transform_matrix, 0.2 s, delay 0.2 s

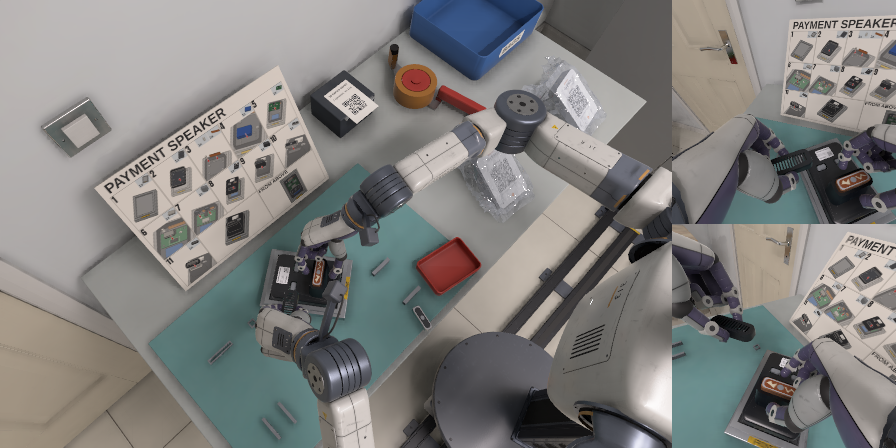R 593 124 965, -18 44 -88, 93 38 0, 24, tips 16 20 124, 15 73 125, 6 43 74, -10 40 66, -22 39 60. L 591 229 1015, 19 -46 -87, -92 -38 0, 10, tips 15 -29 124, 15 -65 125, 6 -45 63, -10 -43 56, -22 -42 51. Base. Camera 411 367 1841, 21 -36 -91, -86 -51 0
right matrix: -0.333 0.926 -0.177 0.593 0.816 0.377 0.438 0.124 0.473 0.001 -0.881 0.965; gripper: 0.024; thumb: 0.016 0.020 0.124; index: 0.015 0.073 0.125; middle: 0.006 0.043 0.074; ring: -0.010 0.040 0.066; little: -0.022 0.039 0.060
left matrix: 0.332 -0.924 0.189 0.591 -0.803 -0.382 -0.458 0.229 0.496 0.000 -0.868 1.015; gripper: 0.010; thumb: 0.015 -0.029 0.124; index: 0.015 -0.065 0.125; middle: 0.006 -0.045 0.063; ring: -0.010 -0.043 0.056; little: -0.022 -0.042 0.051
base: 0.000 0.000 0.000

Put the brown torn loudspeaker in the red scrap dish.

right matrix: -0.333 0.926 -0.178 0.593 0.815 0.378 0.440 0.124 0.474 0.001 -0.880 0.965; gripper: 0.016; thumb: 0.015 0.026 0.124; index: 0.015 0.068 0.125; little: -0.021 0.039 0.060
left matrix: 0.332 -0.924 0.189 0.591 -0.803 -0.382 -0.459 0.229 0.496 0.000 -0.868 1.015; gripper: 0.000; thumb: 0.017 -0.046 0.119; index: 0.018 -0.047 0.119; ring: -0.010 -0.044 0.056; little: -0.021 -0.042 0.051
